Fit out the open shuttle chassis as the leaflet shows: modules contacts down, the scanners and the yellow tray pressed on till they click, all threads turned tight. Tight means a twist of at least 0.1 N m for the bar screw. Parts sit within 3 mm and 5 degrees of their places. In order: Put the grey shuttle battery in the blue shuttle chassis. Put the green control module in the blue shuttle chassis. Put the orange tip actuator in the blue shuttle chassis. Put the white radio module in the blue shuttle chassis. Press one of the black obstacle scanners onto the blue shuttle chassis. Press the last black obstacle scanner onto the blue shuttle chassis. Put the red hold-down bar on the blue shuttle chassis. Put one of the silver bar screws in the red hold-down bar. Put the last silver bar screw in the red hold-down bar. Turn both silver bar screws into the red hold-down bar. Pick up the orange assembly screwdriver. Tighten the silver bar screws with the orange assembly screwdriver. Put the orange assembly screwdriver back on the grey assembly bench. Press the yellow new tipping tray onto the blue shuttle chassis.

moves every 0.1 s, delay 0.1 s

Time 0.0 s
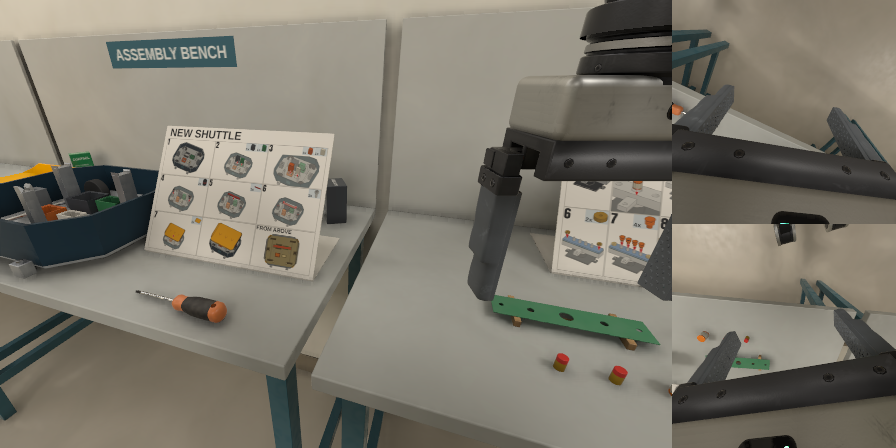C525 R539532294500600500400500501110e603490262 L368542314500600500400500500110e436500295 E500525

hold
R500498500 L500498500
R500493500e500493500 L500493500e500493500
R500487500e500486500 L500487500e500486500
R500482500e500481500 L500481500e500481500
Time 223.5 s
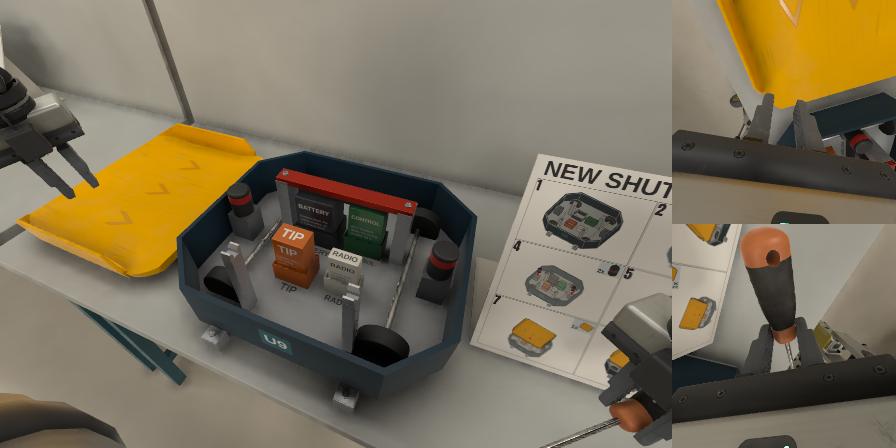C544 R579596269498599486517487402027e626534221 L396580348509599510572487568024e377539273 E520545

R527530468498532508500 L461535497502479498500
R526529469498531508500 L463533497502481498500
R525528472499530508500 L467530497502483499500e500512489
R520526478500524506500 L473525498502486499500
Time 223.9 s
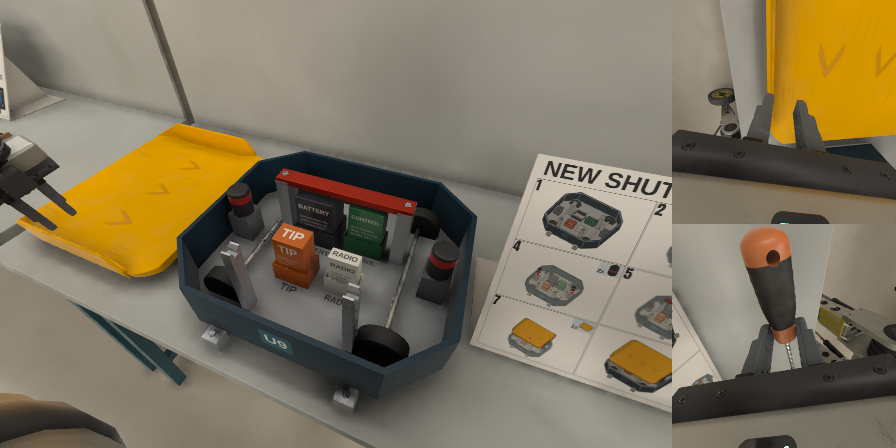C544 R590610255479597490472484406027e625533196 L380595347508599515548483586024e376545267 E520545

R512523486501514503500 L483516499501490499500
R506519494501506501500 L491508499500495500500
R502513498500502501500 L497503500
R500507500
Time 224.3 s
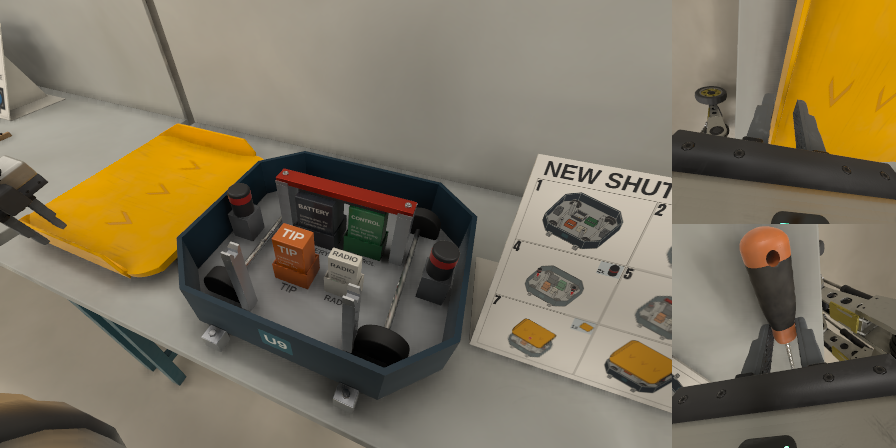C544 R594618251474596494459483410027e623533191 L375600347508598516540482590024e376546266 E520545

hold
R500500500
R500500500
hold
R500500500500500500511
hold
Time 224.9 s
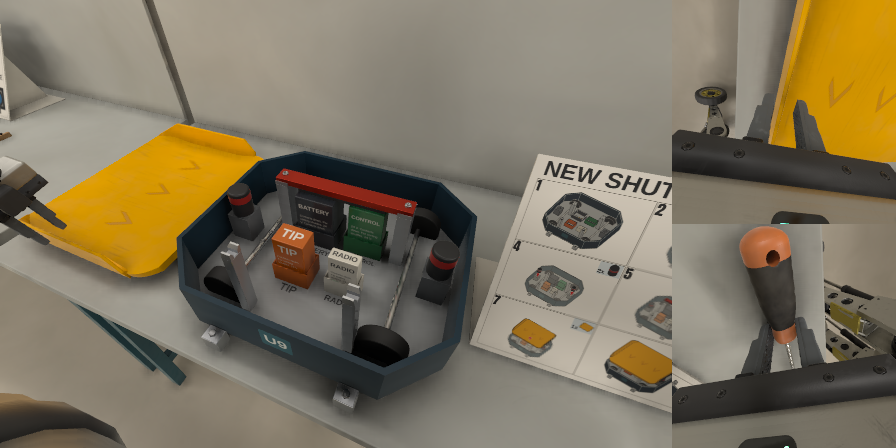C544 R594619251474596494459483410032e623533192 L375600347508598516540482590024e376546266 E520545

hold
hold
R501497500 L498503500
R502491501 L495507500
R504484502 L494514501
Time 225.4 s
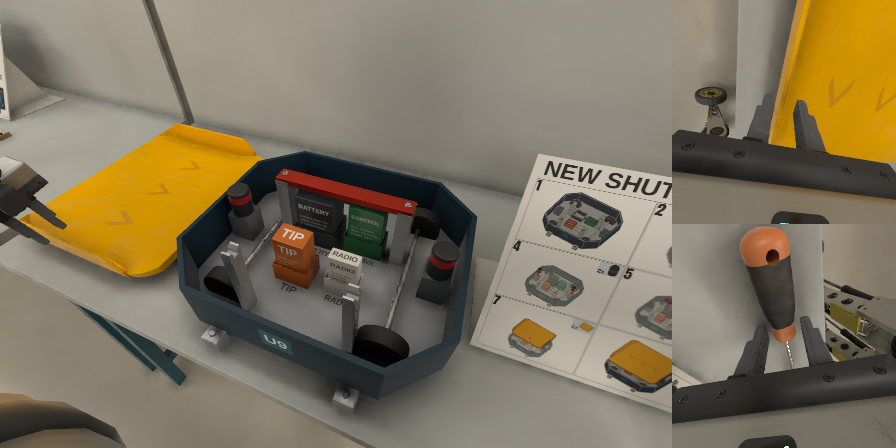C544 R594618251474596494459483410038e623533191 L374601347508598516540482590024e376546266 E520545

R506477502 L495520502
R506470501 L497522503501501501500e499491505
R505465501 L499520503e499488506
R503464501 L500516502500500500500e500490506
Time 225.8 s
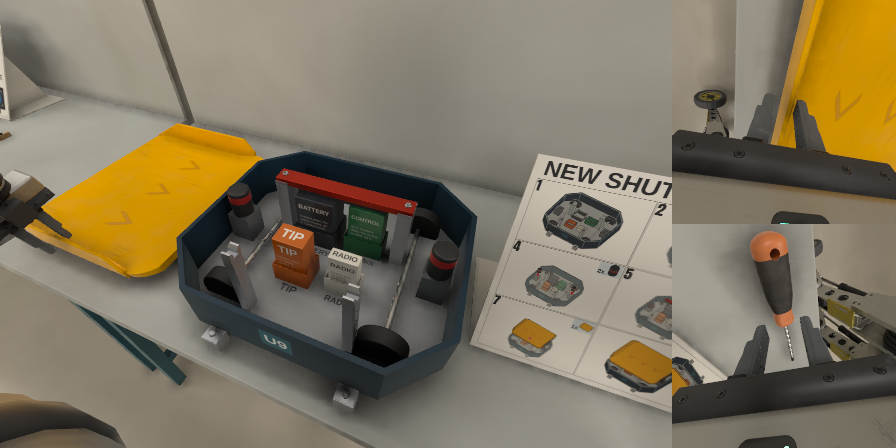C544 R596606252474596494459483410038e622530187 L373609348507598517541482589024e376542268 E520545

R501467501 L501512502e500491508
R500474500 L501507502
R500483500 L500503501
R500491500
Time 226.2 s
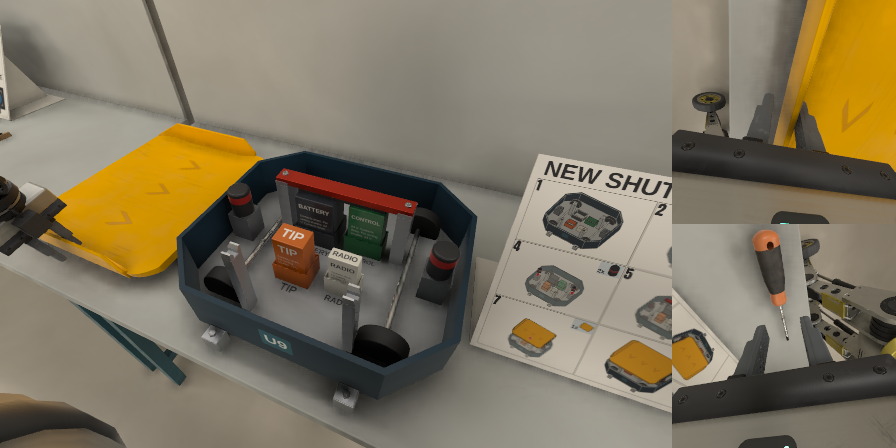C544 R597593252474596494459483410038e621530184 L373614349507598517541482589024e376540271 E520545

hold
hold
hold
L502500500
L504500500
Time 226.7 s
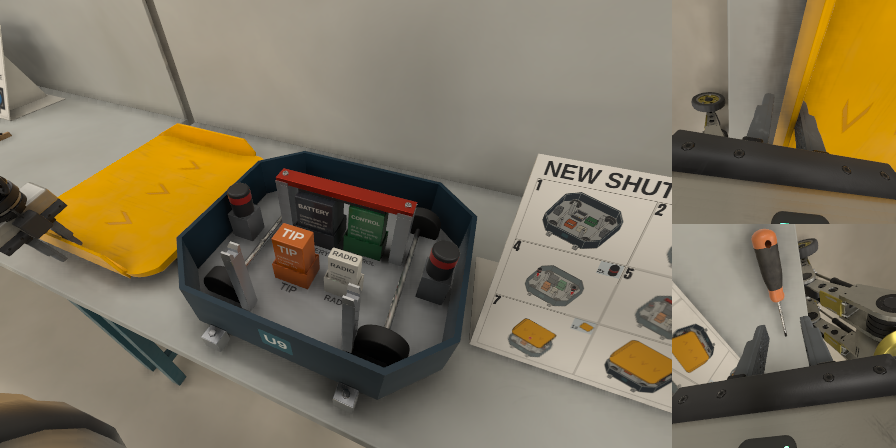C544 R597592252474596494459483410038e621530184 L373614349507598517541482589024e376540271 E520545

L506501500500499500500
L507501500e500495502
Re500501500 L506501500499499500500e500493503
L504500500e500495503
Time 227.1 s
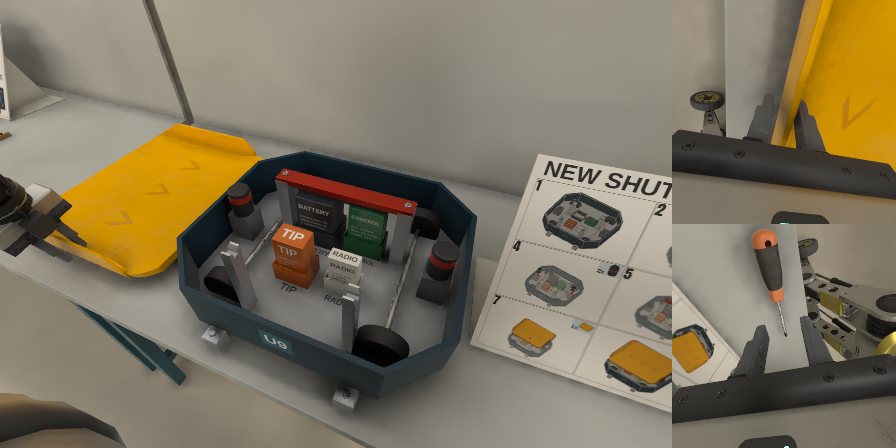C544 R597592252474596494459483410038e621530184 L376615349507598517540482590024e376539271 E520545

L502500500
hold
hold
L500500500500500500476
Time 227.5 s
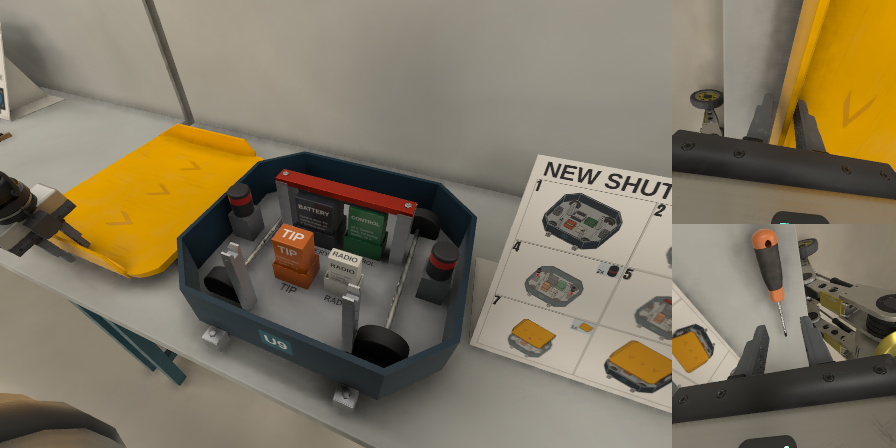C544 R597592252474596494459483410038e621530184 L376615349507598516539482590024e376538271 E520545

hold
hold
hold
hold
L500497501
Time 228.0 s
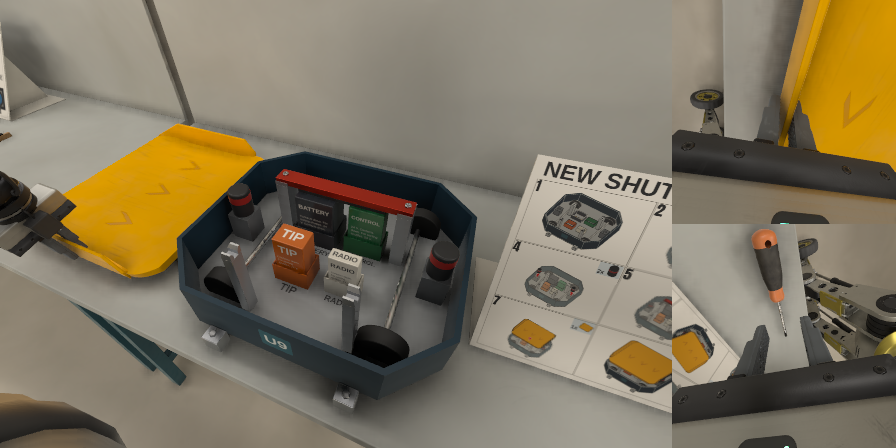C544 R597592252474596494459483410038e621530184 L376615349507598516539483590011e376538271 E520545

L500494501501500500500
L500490501502500499500e498497495
L500488501503500499500
L501486501
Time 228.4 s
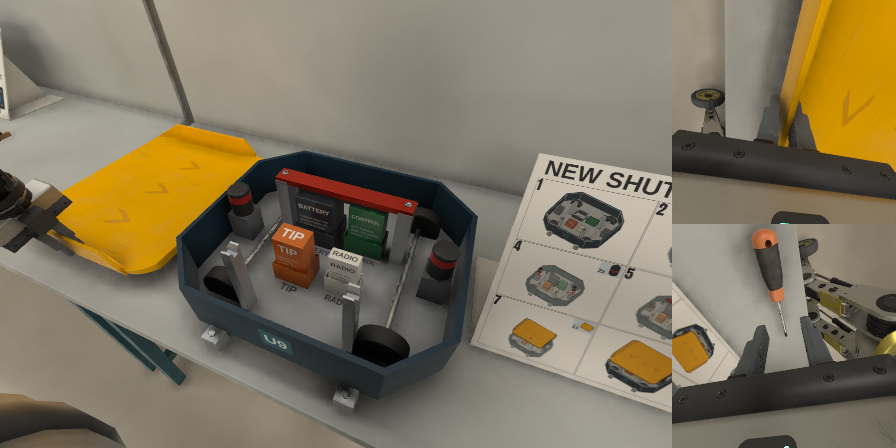C544 R597591252474596494459483410038e621530184 L376611348507599515539483590011e376536271 E520545

L501484502505500499500
L501483503507500497500
L501481503
L501486502
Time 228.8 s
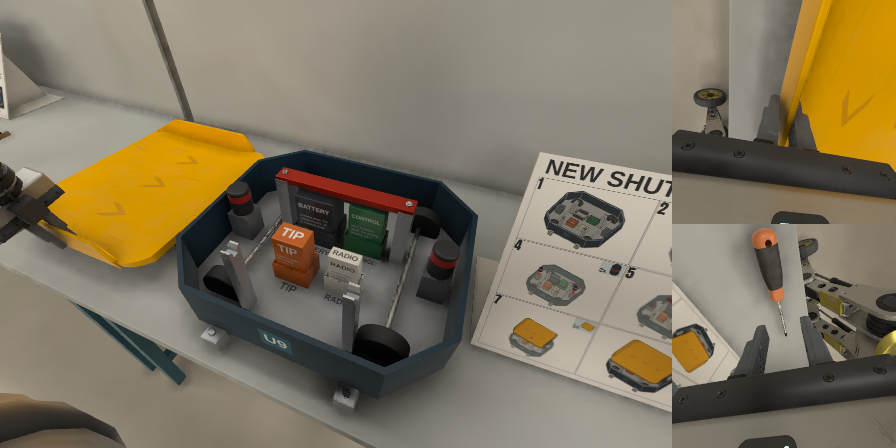C544 R597591252474596494459483410038e621530184 L376605349507598516540482590012e376536269 E520545

hold
L500497501505500498500
L501497501506500497500
L501497501507500497500
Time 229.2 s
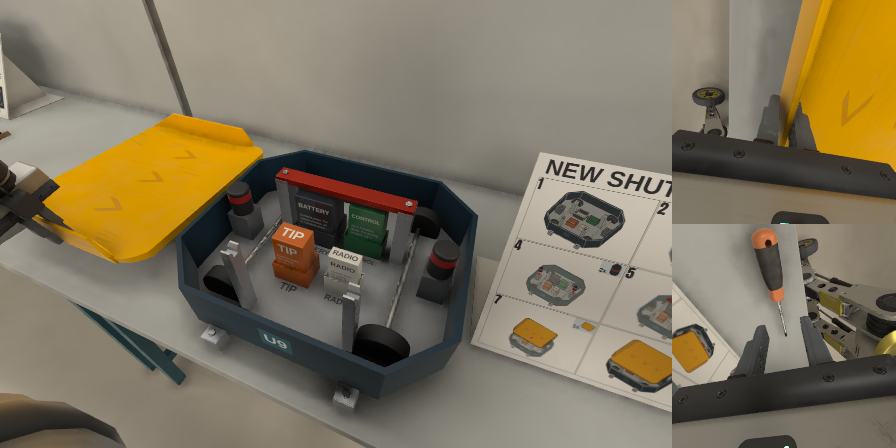C544 R597591252474596494459483410038e621530184 L376604349508598517539481590012e376536268 E520545

L501497501507500497500
hold
L501497501506500498500
hold
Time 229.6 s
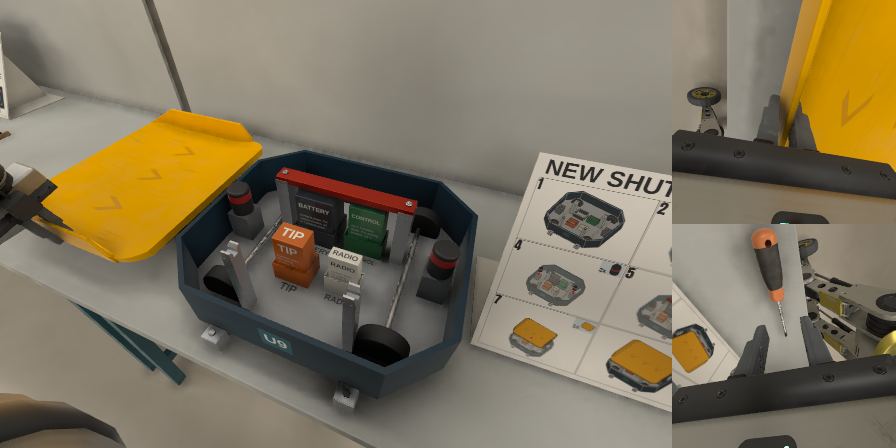C544 R597591252474596494459483410038e621530184 L376604349509598520539479589012e375537267 E520545

hold
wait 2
L501497502
L501497502505500497500
hold
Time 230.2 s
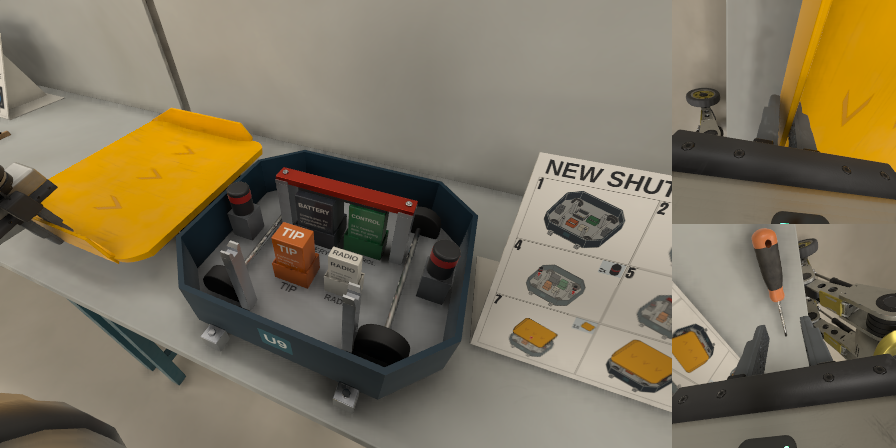C544 R597591252474596494459483410038e621530184 L376604349509598520539478589012e375537267 E520545

hold
L498485502505503498500
L496473503506506498500
L494466506507508498500
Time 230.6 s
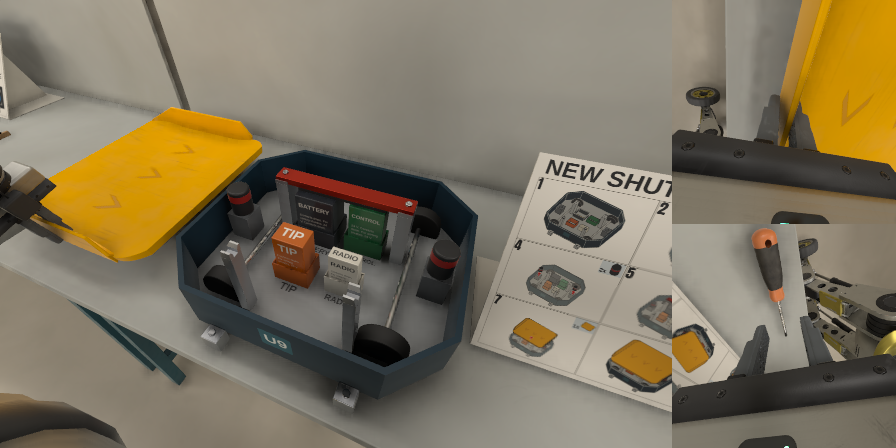C545 R597591252474596494459483410038e621530184 L376600349510598520542478588012e375536267 E520545

L492464506506509498500e502500507
Re500499500 L492462507505510498500e501500512
L493462508505510498500e501498513
Re501504500 L493463506505510498500e502498514
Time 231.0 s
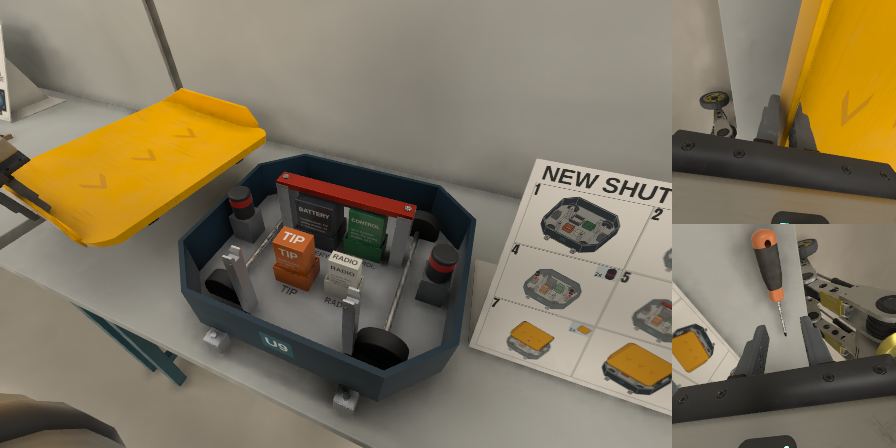C544 R597593252474596494459483410038e621531184 L372587352513597519555477580012e376537271 E520545

L496462509506511498500e504492517
Re501502500 L498465508505511498500e503494518
L501466509505512497500e504492520
Re501505499 L505469507505512497500e505494519
